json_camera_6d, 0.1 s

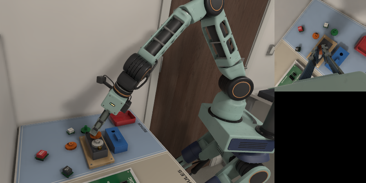R -150 134 671, -54 74 41, 18 -37 91, 14. Camera 504, 11 -91 -40
{"arm": {"position": [-0.150, 0.134, 0.671], "rotation": [-0.824, -0.563, -0.068, 0.181, -0.374, 0.910], "gripper": 0.014}}

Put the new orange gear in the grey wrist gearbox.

{"arm": {"position": [-0.150, 0.139, 0.672], "rotation": [-0.824, -0.562, -0.068, 0.181, -0.374, 0.910], "gripper": 0.000}}
